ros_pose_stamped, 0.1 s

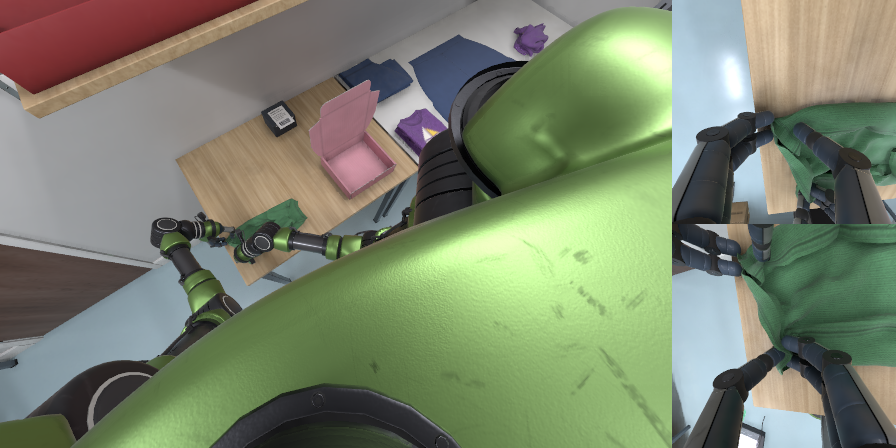R 398 167 829, 24 24 -94, 1 -97 -24, 0, tips 0 -7 146, 12 6 147, -12 7 148. L 511 206 820, -5 -10 -99, -8 -99 10, 21, tips 0 19 146, 12 -19 146, -12 -19 146. Base. Camera 76 -28 1700, 26 -18 -95, -56 -83 0
right_pose: {position: {x: 0.3984, y: 0.1670, z: 0.8289}, orientation: {x: -0.985, y: 0.008, z: -0.120, w: 0.122}}
right_gripper: {position: 0.0000}
right_thumb: {thumb_x: 0.0000, thumb_y: -0.0071, thumb_z: 0.1462}
right_index: {index_x: 0.0115, index_y: 0.0060, index_z: 0.1473}
right_middle: {middle_x: -0.0115, middle_y: 0.0072, middle_z: 0.1477}
left_pose: {position: {x: 0.5106, y: 0.2060, z: 0.8197}, orientation: {x: 0.998, y: -0.039, z: -0.021, w: 0.051}}
left_gripper: {position: 0.0209}
left_thumb: {thumb_x: 0.0000, thumb_y: 0.0190, thumb_z: 0.1456}
left_index: {index_x: 0.0115, index_y: -0.0193, index_z: 0.1464}
left_middle: {middle_x: -0.0115, middle_y: -0.0187, middle_z: 0.1465}
base: {forward: 0.0000, left: 0.0000, turn_left: 0.000}

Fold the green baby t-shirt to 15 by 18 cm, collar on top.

right_pose: {position: {x: 0.3985, y: 0.1669, z: 0.8287}, orientation: {x: -0.985, y: 0.008, z: -0.121, w: 0.122}}
right_thumb: {thumb_x: 0.0000, thumb_y: 0.0206, thumb_z: 0.1295}
right_index: {index_x: 0.0115, index_y: -0.0159, index_z: 0.1358}
right_middle: {middle_x: -0.0115, middle_y: -0.0153, middle_z: 0.1361}
left_pose: {position: {x: 0.5106, y: 0.2032, z: 0.8199}, orientation: {x: 0.997, y: -0.040, z: -0.021, w: 0.067}}
left_gripper: {position: 0.0124}
left_thumb: {thumb_x: 0.0000, thumb_y: 0.0140, thumb_z: 0.1456}
left_index: {index_x: 0.0115, index_y: -0.0153, index_z: 0.1463}
left_middle: {middle_x: -0.0115, middle_y: -0.0137, middle_z: 0.1464}
